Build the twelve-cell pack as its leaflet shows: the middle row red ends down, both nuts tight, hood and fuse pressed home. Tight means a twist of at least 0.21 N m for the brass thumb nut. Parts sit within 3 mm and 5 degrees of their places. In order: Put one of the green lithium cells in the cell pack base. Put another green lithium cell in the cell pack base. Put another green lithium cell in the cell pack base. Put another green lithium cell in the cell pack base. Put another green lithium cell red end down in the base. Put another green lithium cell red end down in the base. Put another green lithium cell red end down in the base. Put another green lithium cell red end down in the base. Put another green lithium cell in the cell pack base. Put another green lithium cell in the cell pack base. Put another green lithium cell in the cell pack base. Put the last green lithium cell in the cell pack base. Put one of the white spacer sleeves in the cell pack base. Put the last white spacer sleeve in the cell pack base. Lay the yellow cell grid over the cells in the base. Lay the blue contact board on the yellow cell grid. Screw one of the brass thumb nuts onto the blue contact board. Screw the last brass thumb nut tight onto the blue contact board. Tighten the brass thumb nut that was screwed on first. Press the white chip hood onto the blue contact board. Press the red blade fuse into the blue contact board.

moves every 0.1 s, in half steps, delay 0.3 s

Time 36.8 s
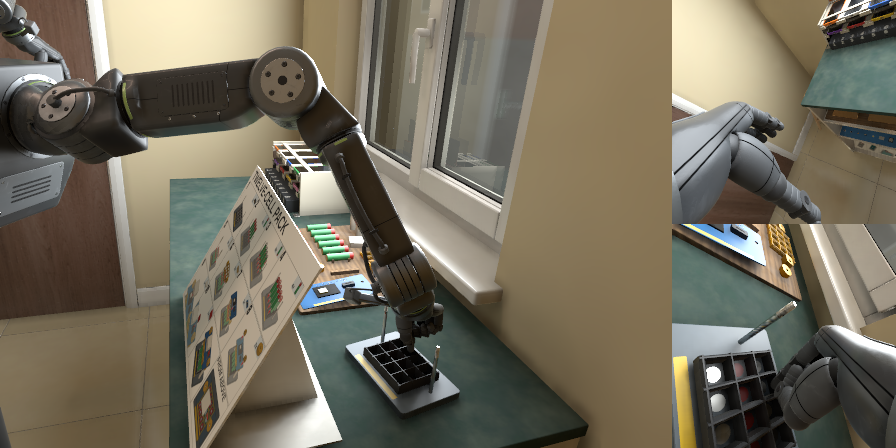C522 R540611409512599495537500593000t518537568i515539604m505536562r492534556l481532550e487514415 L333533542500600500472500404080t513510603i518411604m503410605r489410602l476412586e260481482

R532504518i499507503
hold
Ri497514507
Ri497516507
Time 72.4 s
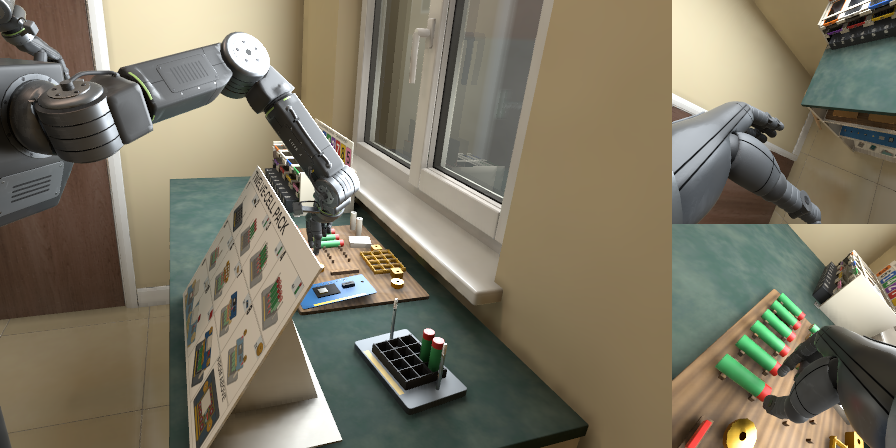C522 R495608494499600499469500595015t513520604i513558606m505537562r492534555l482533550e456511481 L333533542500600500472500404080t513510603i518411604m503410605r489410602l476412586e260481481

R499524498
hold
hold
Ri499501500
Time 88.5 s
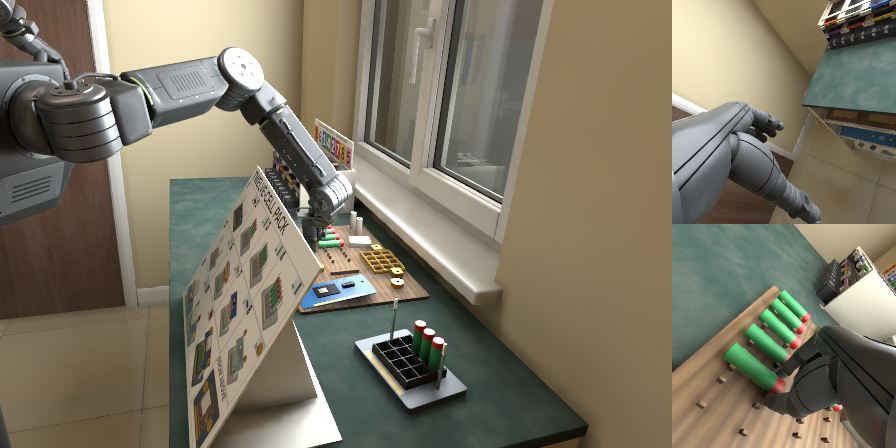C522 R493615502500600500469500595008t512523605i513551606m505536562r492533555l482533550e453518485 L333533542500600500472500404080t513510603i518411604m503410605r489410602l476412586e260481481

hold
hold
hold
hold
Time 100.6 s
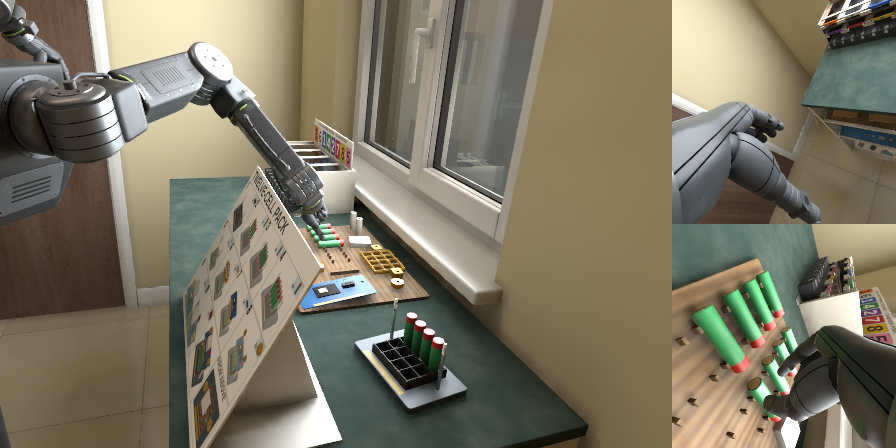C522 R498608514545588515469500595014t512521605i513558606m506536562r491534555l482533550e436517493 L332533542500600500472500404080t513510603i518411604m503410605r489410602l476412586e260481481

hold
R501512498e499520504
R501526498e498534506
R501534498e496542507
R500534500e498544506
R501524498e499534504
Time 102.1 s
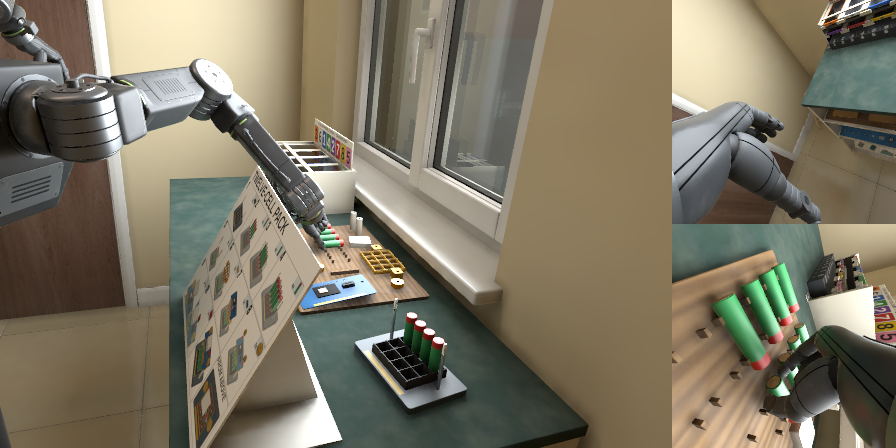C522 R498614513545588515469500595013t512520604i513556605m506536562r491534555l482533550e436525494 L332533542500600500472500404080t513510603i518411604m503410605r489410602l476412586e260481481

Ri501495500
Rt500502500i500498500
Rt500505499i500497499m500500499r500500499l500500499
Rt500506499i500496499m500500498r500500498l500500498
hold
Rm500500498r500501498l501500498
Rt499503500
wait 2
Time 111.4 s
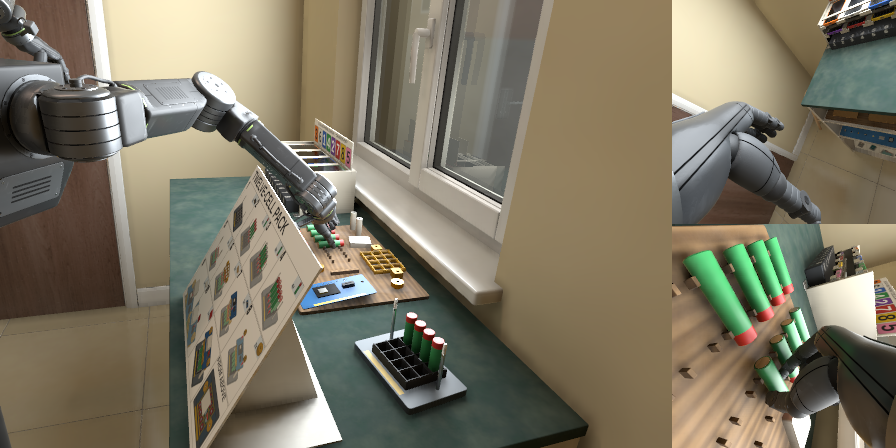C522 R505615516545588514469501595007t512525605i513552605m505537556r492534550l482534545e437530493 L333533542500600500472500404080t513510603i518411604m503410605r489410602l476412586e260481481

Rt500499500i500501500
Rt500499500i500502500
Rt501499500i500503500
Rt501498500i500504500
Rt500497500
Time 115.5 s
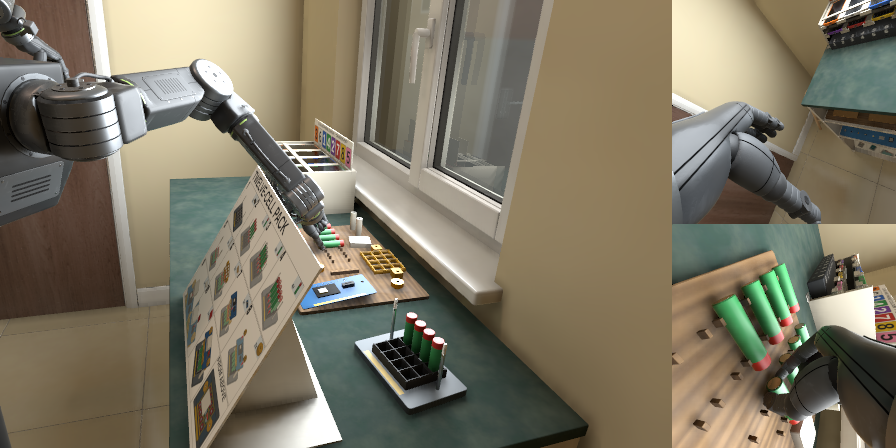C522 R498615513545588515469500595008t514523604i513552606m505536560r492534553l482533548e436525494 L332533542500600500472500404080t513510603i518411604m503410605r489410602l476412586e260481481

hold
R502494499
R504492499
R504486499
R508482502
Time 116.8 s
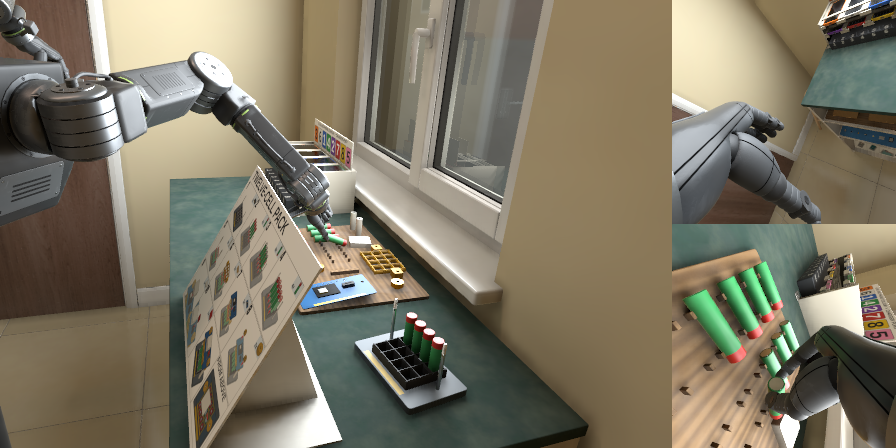C522 R501609514545588515469500595007t512524604i513551606m505536559r492534552l482534547e436521493 L333533542500600500472500404080t513510603i518411604m503410605r489410602l476412586e260481481

R521472506502506492500
R512466503505510483500
R502462499507514477500e469470506
R497464497507514477500e475462501
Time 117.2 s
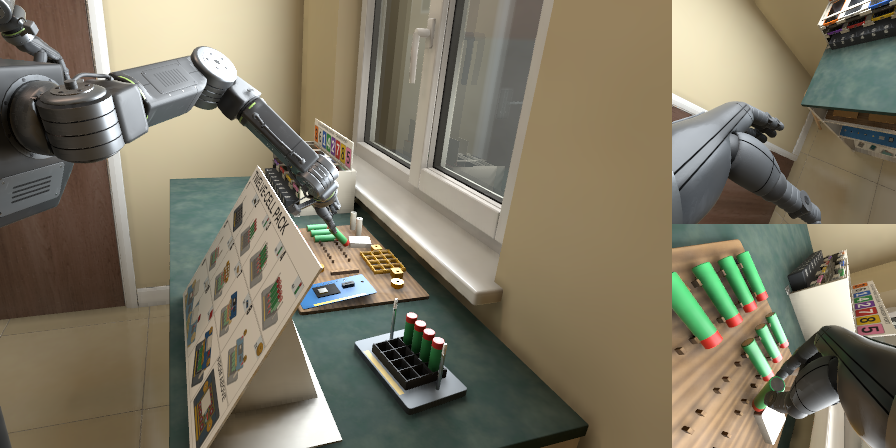C522 R506604516544588515469500595007t513524605i513551606m505536559r492534552l482534547e439518492 L333533542500600500472500404080t513510603i518411604m503410605r489410602l476412586e260481481

R497474497
hold
hold
hold
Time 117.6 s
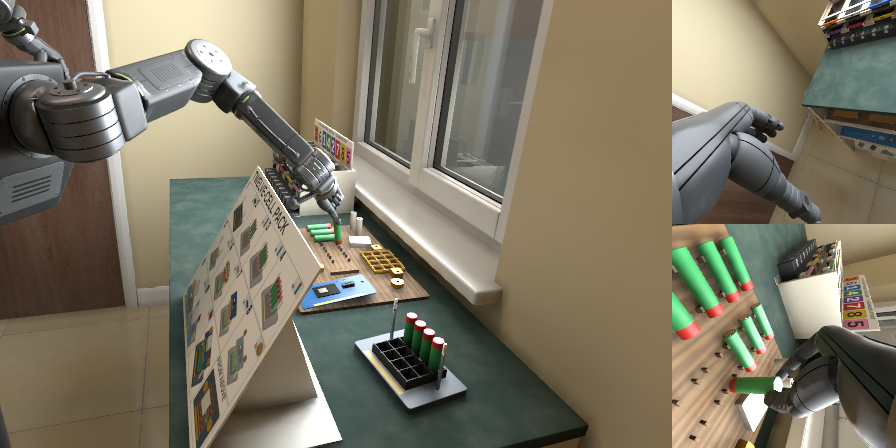C522 R508598516554583514475500597007t513524605i513551606m505536559r492534552l482534547e435514492 L333533542500600500472500404080t513510603i518411604m503410605r489410602l476412586e260481481

hold
hold
R504474478499506502500t501505498i501495498e510470488
R513452456499510504500m500500499r500500499e512448480
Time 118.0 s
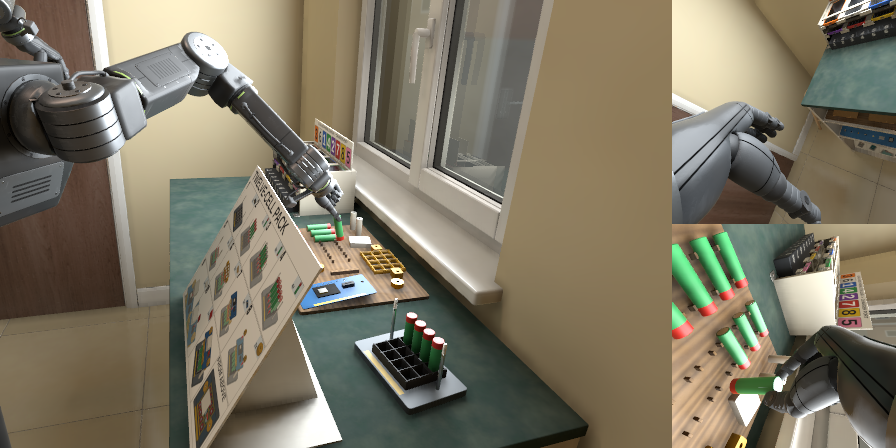C522 R508597516557581514477500597007t513524605i513551606m505536559r492534552l482534547e434512492 L333533542500600500472500404080t513510603i518411604m503410605r489410602l476412586e260481481

R521434425498516506500l500500499e510448480
R528432402500518506500t500505499e508466486
R533440383500520508500e516480488
R536454373500520508500e533480480
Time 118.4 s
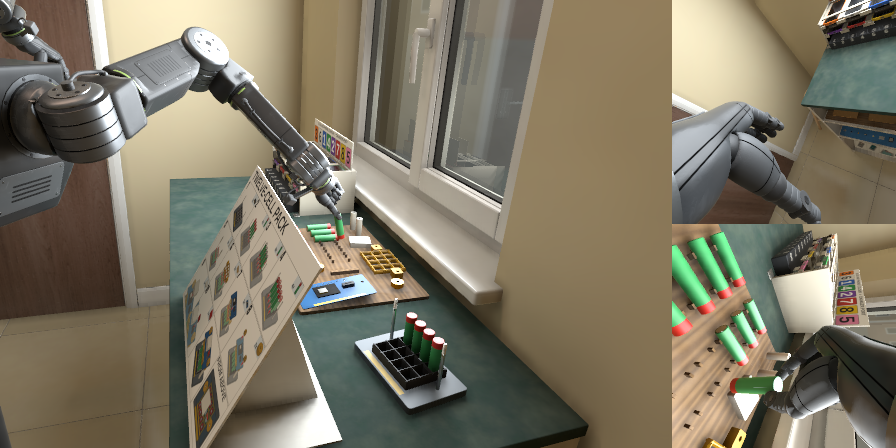C522 R508594514557582512479500598007t514524604i513551605m505536559r492534552l482534547e435509491 L333533542500600500472500404080t513510603i518411604m503410605r489410602l476412586e260481481

R540464366500520508500t500506499m500500499r499501499e551476469
R541470364500520508500t500507498i501494498e564468456
R539474361500520508500m500501498r500501499l500500499e568470451
R539476361500520508500r500500499e569476449
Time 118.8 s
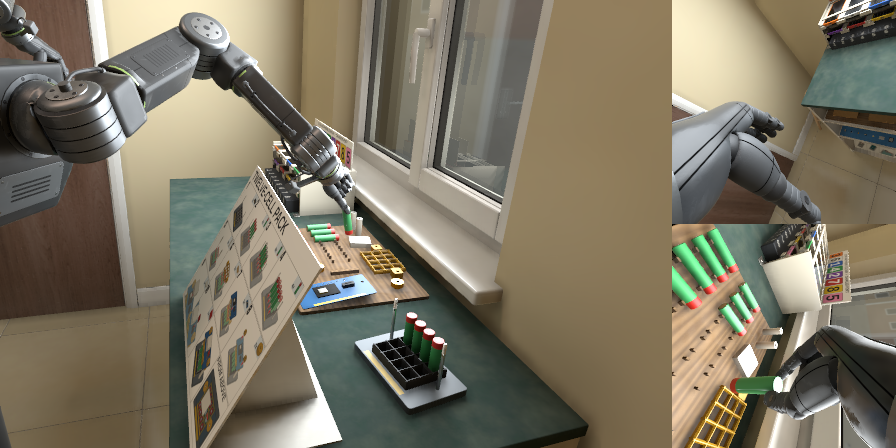C522 R513584497554584506489499599007t514524604i513551605m505536558r492534551l482534546e438503488 L332533542500600500472500404080t513510603i518411604m503410605r489410602l476412586e260481481

R537480361500520508500t500506499i501494499e569484447
R539482361500520508500t499505499i500495499e571486441
R539486361500520508500e574486430
R539488361500518506500m500499501e575474413
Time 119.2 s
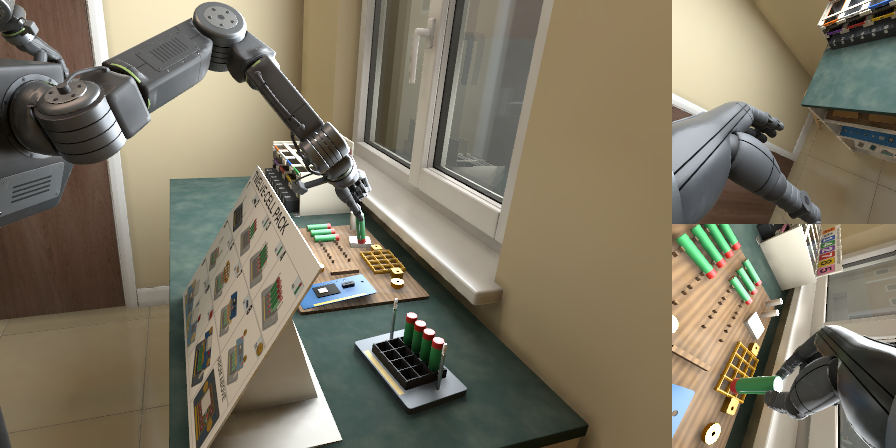C522 R520580475551586501500499600007t514525604i513551605m505537556r492535550l482534545e448499481 L333533542500600500472500404080t513510603i518411604m503410605r489410602l476412586e260481481

R537492361500518506500i501495499r500500501e573476404
R538494359500518506500t501505499l501500501e570476393
R538498359500518506500e564484391
R537498361500518506500e558488385
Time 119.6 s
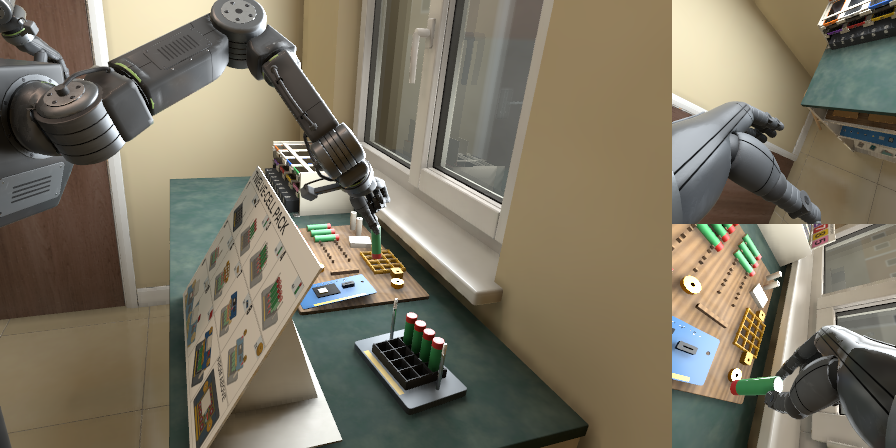C522 R526577453547588496511499599007t513525604i513551606m505537556r491535550l482534545e460496470 L333533542500600500472500404080t513510603i518411604m503410605r489410602l476412586e260481481

R537500361500518506500e553496388
R537500363500516506500e547506395
R536500367502518507500t500506499i501494498e540510395
R534502374503518505500t500508498i501492497r500500499l500500499e534518404
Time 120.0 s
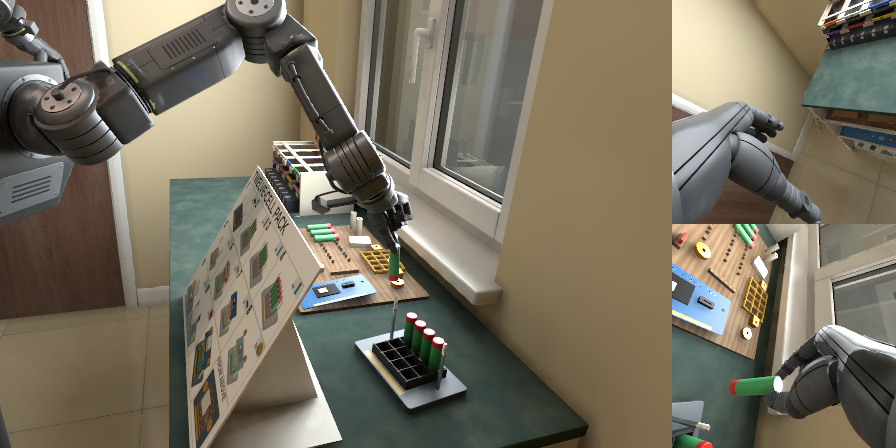C522 R533577431543590492520499598007t513525604i513551606m506536557r492535551l482534546e471492452 L333533541500600500472500404080t513510603i518411604m503410605r489410602l476412586e260481481

R530502388501518504500m500501499e529524421
R524504407501516504500i501492498r500500498l500501499
R515502440
hold
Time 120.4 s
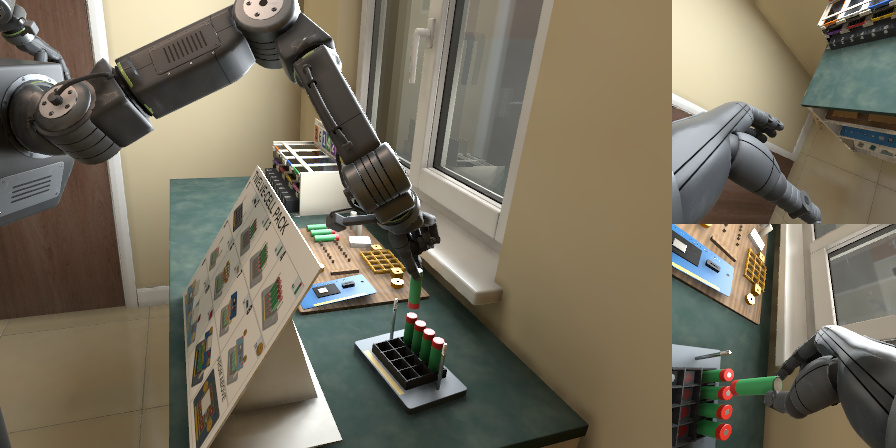C522 R539577410538592490529499596007t513525605i513551606m505536557r492535551l482534546e478494435 L333533541500600500472500404080t513510603i518411604m503410605r489410602l476412586e260481481

Rt501507498i501493498m500500499
Rt501505499i501495499m500499500r500500501
Rl500499501
Rm500500501
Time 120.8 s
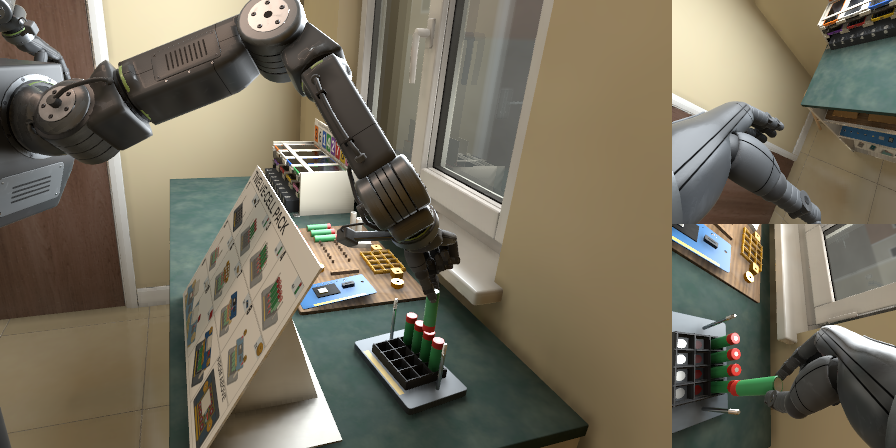C522 R542578398535593488535499593007t513525604i513551606m506537556r492535549l482534545e481497428 L333533541500600500472500404080t513510603i518411604m503410605r489410602l476412586e260481482

R499500498i500494498m500500501r500500501
R499522498504500499500
R497550495508500500500
R497574495508500500500
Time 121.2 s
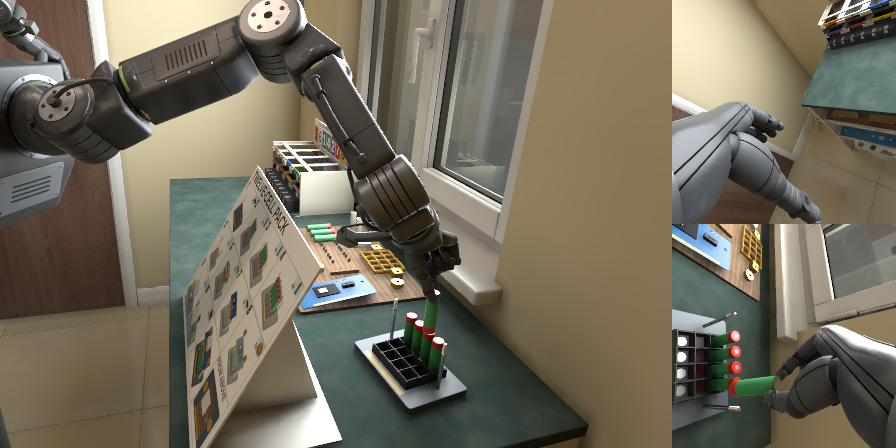C522 R542578398536593487536499593007t514525605i514551606m506537556r492535550l482534545e481497427 L333533542500600500472500404080t513510603i518411604m503410605r489410602l476412586e260481482

R497586497
R499578498
R498564499
R496552499t500507498
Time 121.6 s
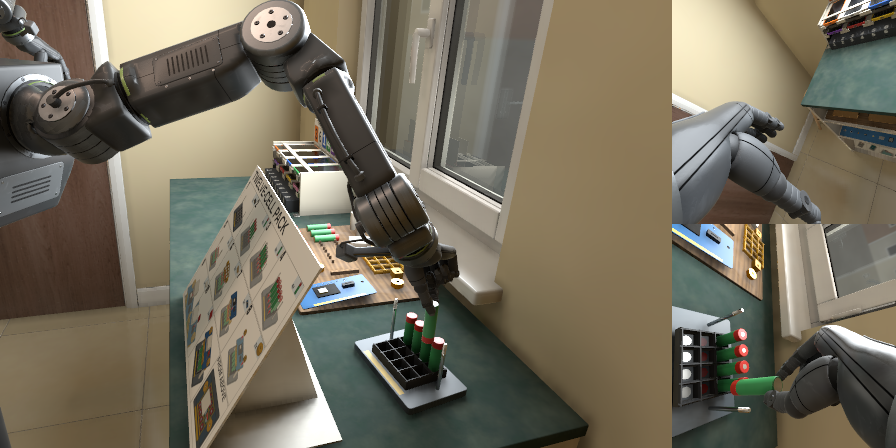C522 R542584397535593490536496593007t514524605i513551606m506537556r492535551l482534546e483501424 L333533542500600500472500404080t513510603i518411604m503410605r489410602l476412586e260481482

R496542499i501493498
R496528499t500508498r500500499
Rt500506499i501494499
hold
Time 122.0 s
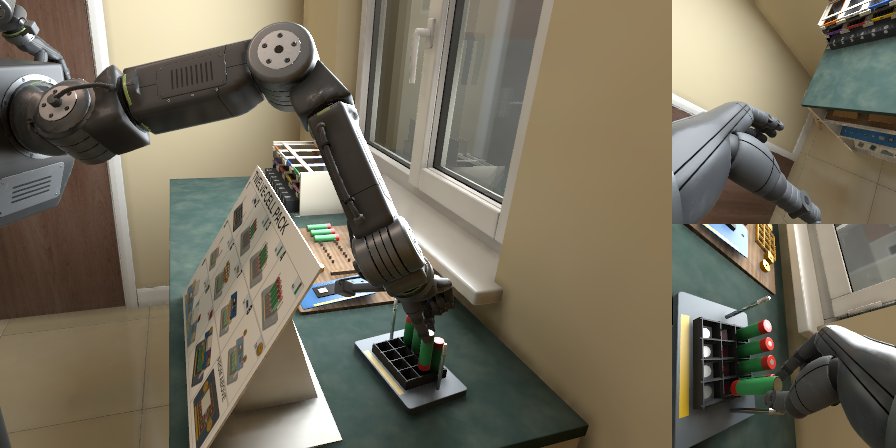C522 R542596397535593491536495593007t514524605i513551606m506537556r492535551l482534546e485507420 L333533542500600500472500404080t513510603i518411604m503410605r489410602l476412586e260481482

Rt500505499i501494498
Rr500500501
hold
hold
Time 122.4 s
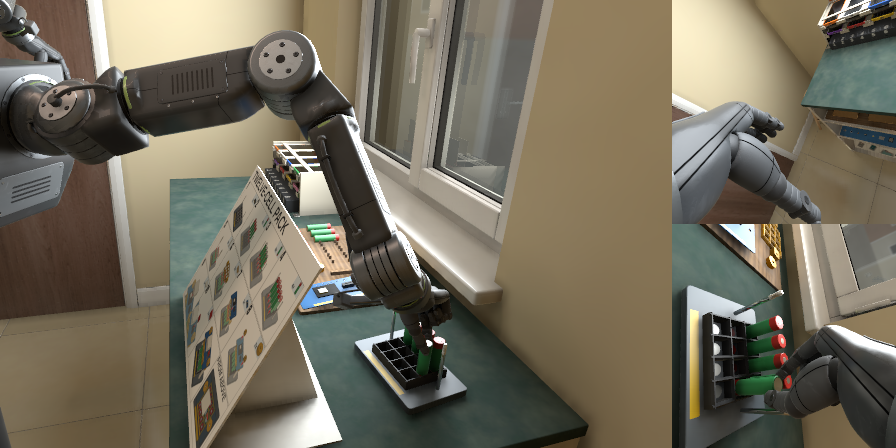C522 R542600397535593491536495593007t514525605i513551606m506537556r492535550l482534546e486509419 L333533541500600500472500404080t513510603i518411604m503410605r489410602l476412586e260481482

hold
hold
hold
hold
R497498497t500503499i500497499
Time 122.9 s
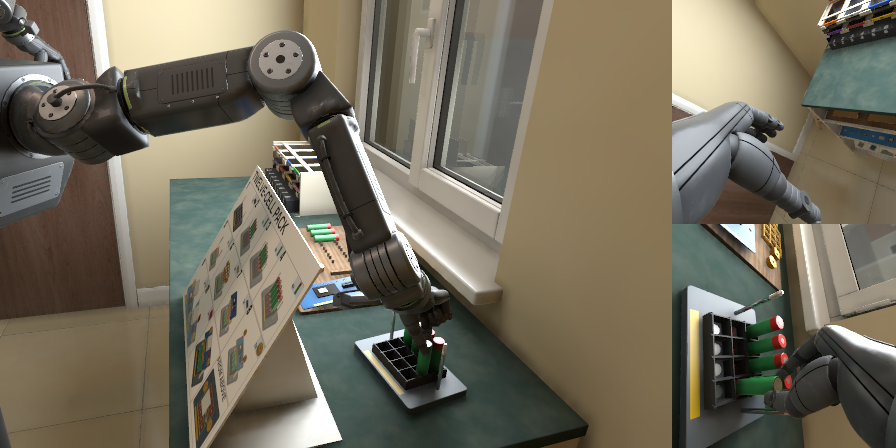C522 R542600397535593491536495593007t513524605i513551606m506537557r492535551l482534546e486509419 L333533542500600500472500404080t513510603i518411604m503410605r489410602l476412586e260481482

Rt500501500i500499500
Rt500499500i500501500
R497498497t500498500i500502500
Rt500498500i500502500
Rt500497500i500503500
Ri500505500m500500502r500500502l500500501
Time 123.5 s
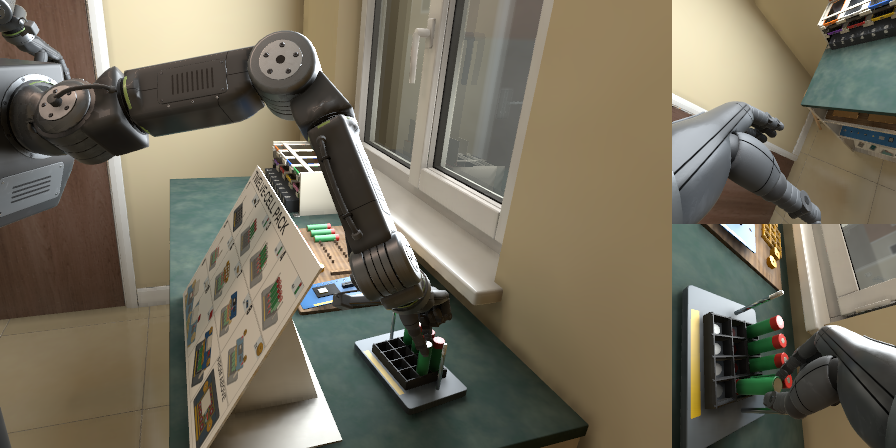C522 R542600397535593491536495593009t513523605i513552606m506537557r492535551l482534546e486509419 L333533542500600500472500404080t513510603i518411604m503410605r489410602l476412586e260481482

Rt500499500m500501503l500499503
hold
R496492499m500500502r500500502l501499502
R496468499t499500500l501500501e494480507
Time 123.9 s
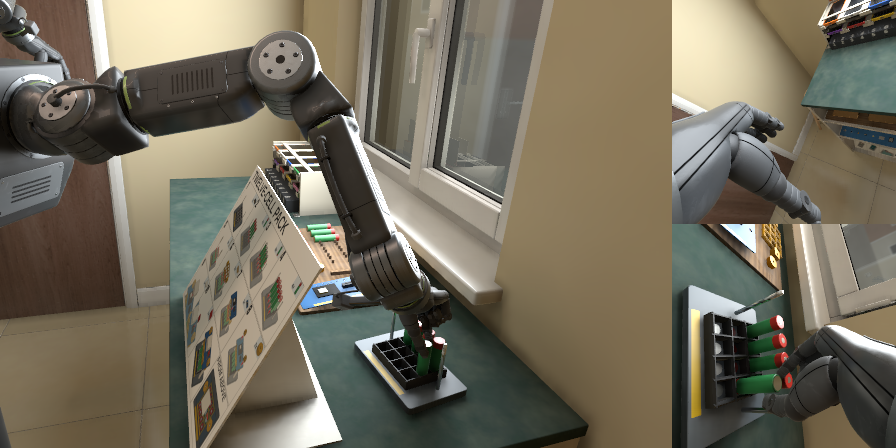C522 R542600397535593491536495593014t513520605i513556606m506537558r492535552l482533546e486509419 L333533542500600500472500404080t513510603i518411604m503410605r489410602l476412586e260481482

R495438503m500500502l500500501e488462520
R489420524500496500500r500500501
R477420552500492500500
R466442584500488500500m500500501r500499501
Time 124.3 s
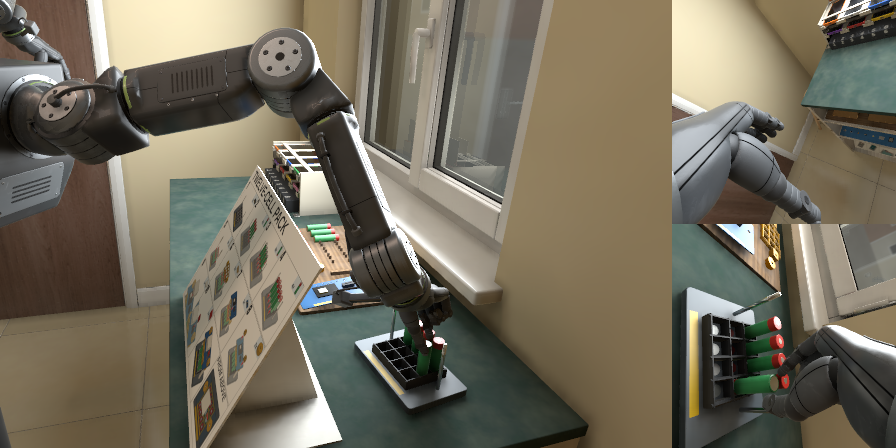C522 R542598397535593491536495593015t513520605i513558606m506537560r492535554l482532549e486508419 L333533542500600500472500404080t513510603i518411604m503410605r489410602l476412586e260481482

R457466608499486498500
R452488624499484498500
R448498631499482498500e465454565
R448506633498480499500e464462560
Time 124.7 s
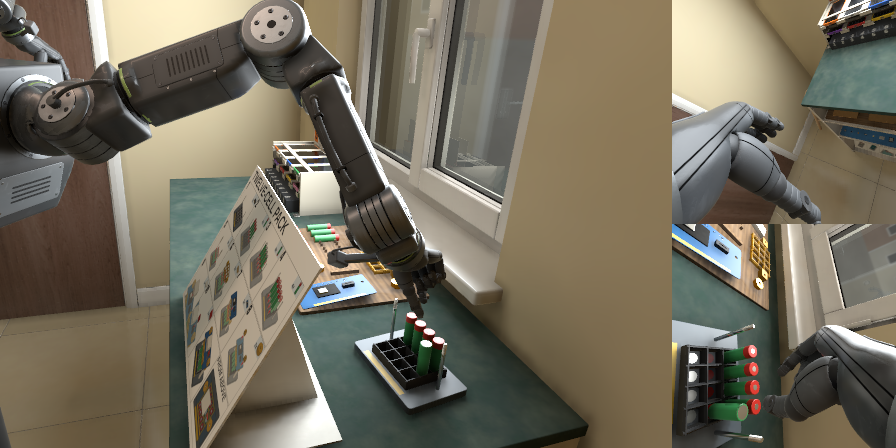C522 R539587406536593492532495595015t512520605i513558606m506537562r492534555l482532550e482499426 L333533542500600500472500404080t513510603i518411604m503410605r489410602l476412586e260481482

R445510634498478499500e465476571
R448514633499476498500e464504606
R448516633499476498500e458530632
R448522633499476498500e452544638
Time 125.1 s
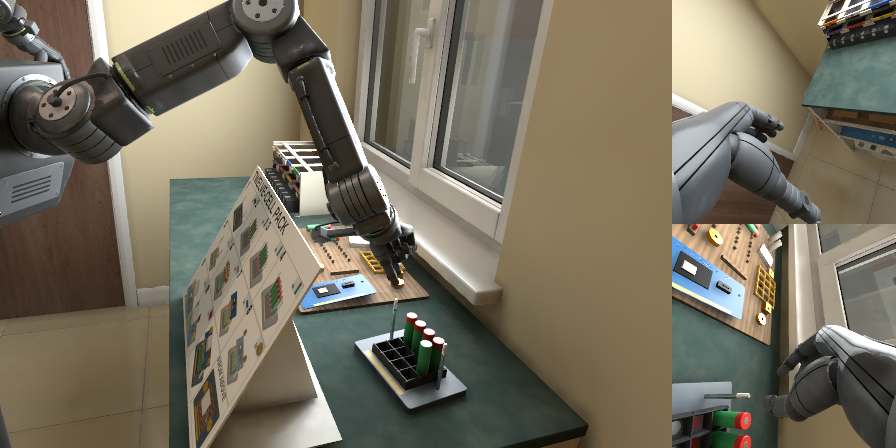C522 R532586424538592494524496597015t512520605i513558606m506537562r492534555l482532550e477492437 L333533542500600500472500404080t513510603i518411604m503410605r489410602l476412586e260481482

R448526633499474498500e444546630
R446526630499474496500m500499500e441544612
R447526628499474496500e437538598
R447524628499474496500e435530583
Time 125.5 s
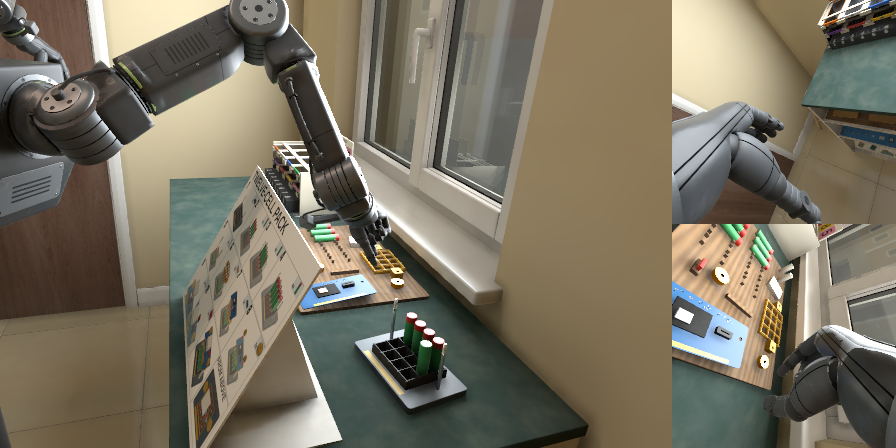C522 R525588446540591498512497599015t512520605i513558606m506537562r492534555l482532550e470494456 L333533542500600500472500404080t513510603i518411604m503410605r489410602l476412586e260481481

R447524628499476498500e434526573
R447524628499476498500e434522562
R447524628499476496500e437520555
R449522629499476496500e430530557
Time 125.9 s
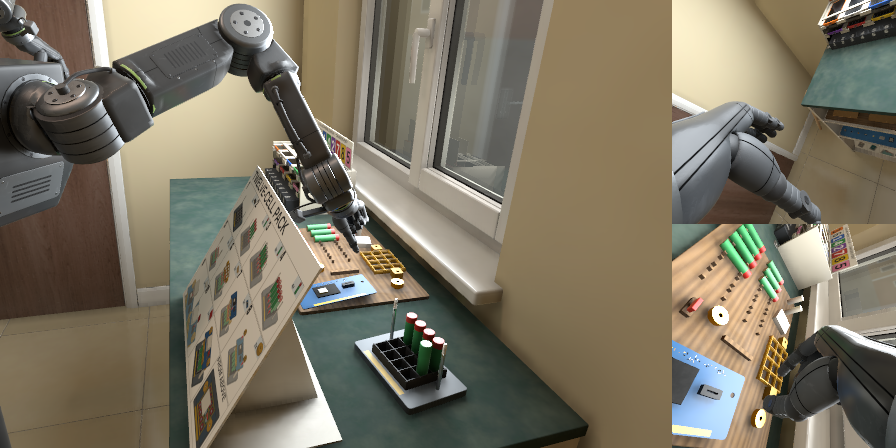C522 R516593470543590503496498600015t512520605i513558606m506536562r492534555l482532550e460500473 L333533542500600500472500404080t513510603i518411604m503410605r489410602l476412586e260481481

R447522628501476496500e422544561
R447524626501476496500e413562565
R447528622501478496500e421554552
R451534615501480496500e445540534
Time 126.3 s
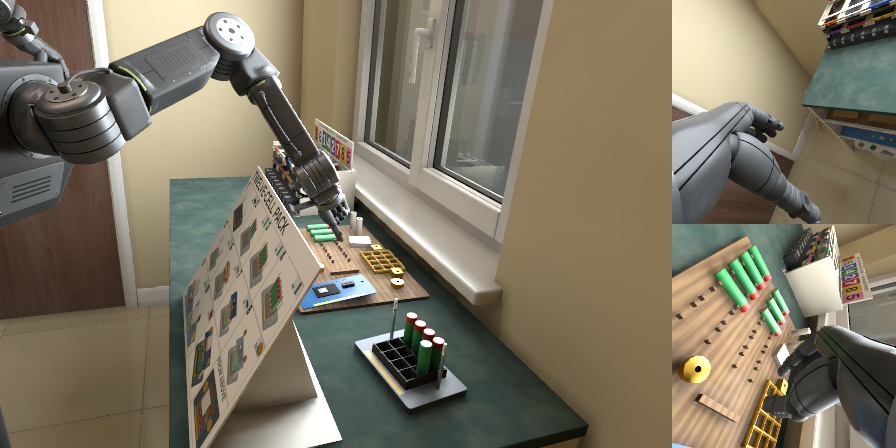C522 R508597491544589508483500599015t512520605i513558606m506536562r492534555l482532550e449503482 L333533542500600500472500404080t513510603i518411604m503410605r489410602l476412586e260481481

R455540606501486498500e468524518
R465542588501490498500e487518509
R472542571e499516504
R481530545
